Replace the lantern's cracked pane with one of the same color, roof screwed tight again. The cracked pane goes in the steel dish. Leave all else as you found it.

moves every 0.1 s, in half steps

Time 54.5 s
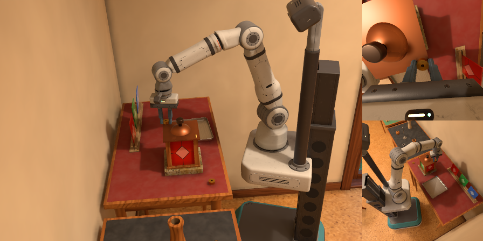C531 R471712592500600500401500514026e557629614

R502498500500490500494
R502498500500450500500
R502498500500406500500
R502498500502384500500
R502498500502378500500
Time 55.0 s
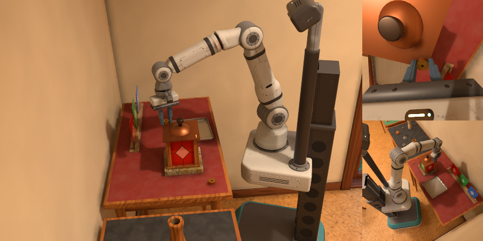C531 R471712592500600500413500450026e557629614

R502498500502378500500
R502498500500378500500
R502498500502378500500
R502498500502378500500
R502498500502378500500
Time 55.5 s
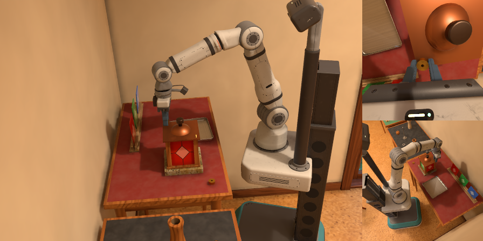C531 R471712592500600500506500400026e557629614

R502498500502380500500
R502498500502380500500
R502498502502378500500
R502498502502378500500
R502498502502380500500
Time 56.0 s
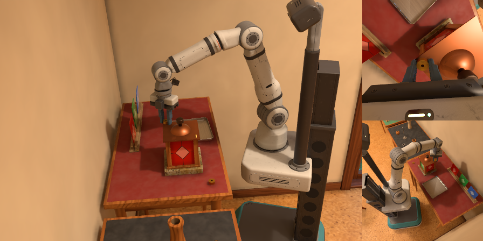C531 R471712591500600499592499460026e557629614

R502498502502380502500
R502498502502380502500
R502498502502380502500
R500498502502380502500
R500498502502378502500
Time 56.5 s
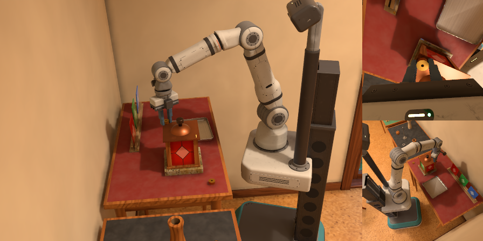C531 R471712591500600500578500563026e557629614

R500498502502378502500
R500498500502380502500
R500498500500388500500
R500498500500428500500
hold
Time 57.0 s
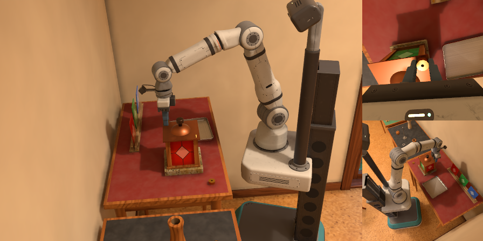C531 R471712592500600500502500600026e557629614

R500498500500496500500
hold
R500498500500500500510
hold
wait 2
R502500500500508500500
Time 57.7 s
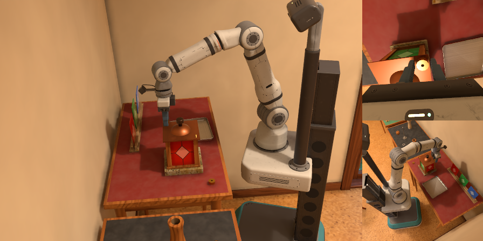C531 R471711592500600500502500600036e557629614

R502500500500548500500
R500500500500592500500
R500500500500616500500
R500500500500620500500
R500500500498620500500
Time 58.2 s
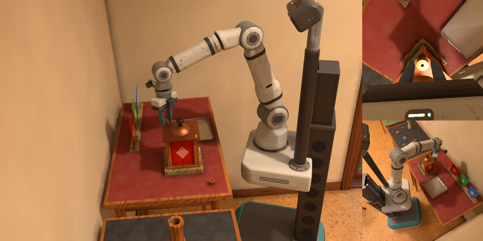C531 R471712592500600500571500570036e557629614

R500500500498620500500
R500500502500620500500
R500498500500620500500
R500498500498622500500
R500500500498622500500
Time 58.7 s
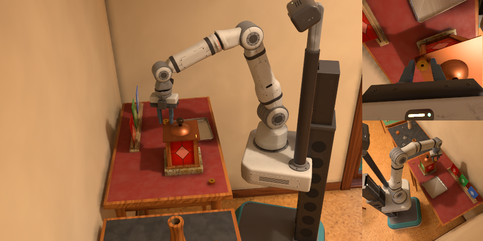C531 R471711592500600500595500468036e557629614

R500500500498620500500
R500500500500620498500
R502500500500620498500
R500500500498620500500
R500500500498620500500
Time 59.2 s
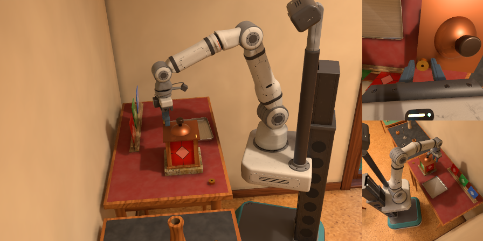C531 R471712592500600500515500401036e557629614

R500500500498620500500
R500500500500620500500
R500498500500620500500
R500498500498620500500
R500500500498620500500
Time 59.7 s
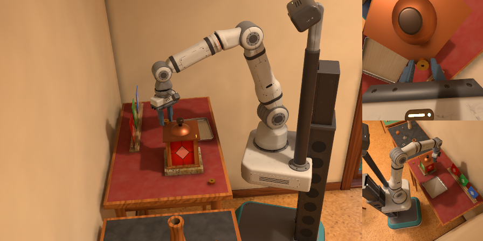C531 R471711592500600500419500441036e557629614

R502500500500622500500
R502500500500614500485
R500500500498572500500
hold
R500500500500504500500
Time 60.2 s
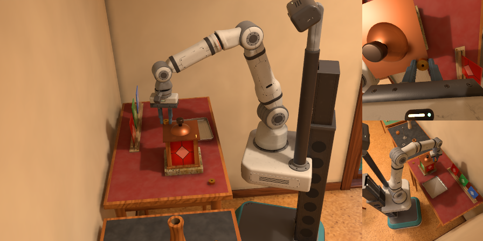C531 R471712592500600500401500514026e557629614

hold
hold
R502500500500492500494
R502500500500450500500
R502500500502406500500
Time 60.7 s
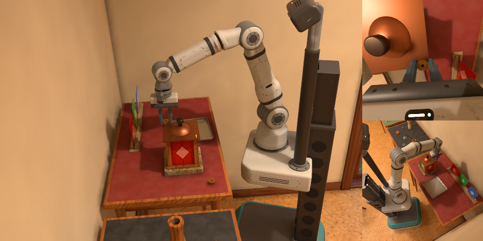C531 R471712592500600500400500491026e557629614

R502500500502384500500
R502500500502380500500
R502500500500378500500
R502498500502378500500
R502498500502378500500
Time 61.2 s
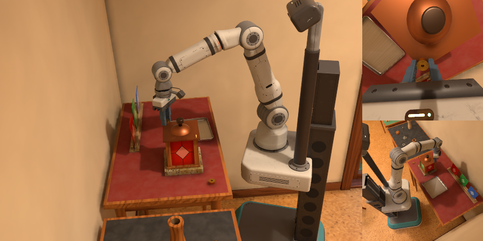C531 R471712592500600500462500407026e557629614

R502498500502378500500
R502498500502378500500
R502498500502378500500
R502498500502380500500
R502498500502380500500
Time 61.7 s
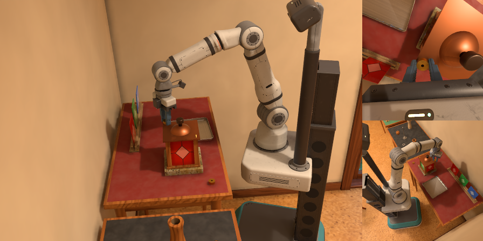C531 R471711592500600500565500424026e557629614

R502498500502378500500
R502498500502378500500
R502498500502380500500
R502498500502380500500
R502498500502378502500
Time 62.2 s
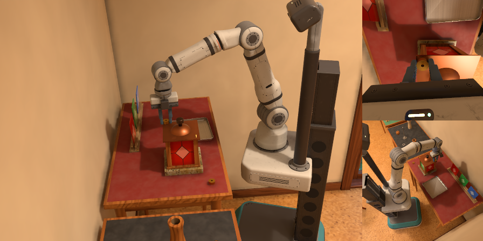C531 R471711592500600500597500524026e557629614

R502498500500378502500
R500498500500380500500
R500498500502380500500
R500496500502380500500
R500496500500388500500
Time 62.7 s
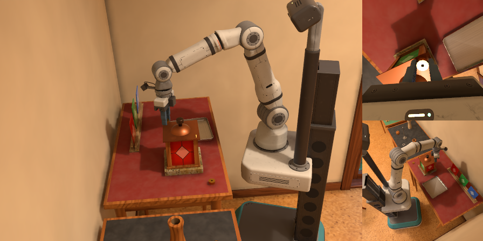C531 R471711592500600500523500597026e557629614

R500496500500428500500
R500498500500472500500
hold
hold
R500476502
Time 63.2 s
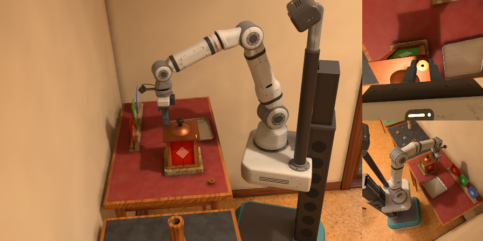C531 R471710592500600500501500600026e557629614

R498456502500504500500
R488458514500520500500
R474480530500542500500
R455518551500568500500
R445550567500590500500
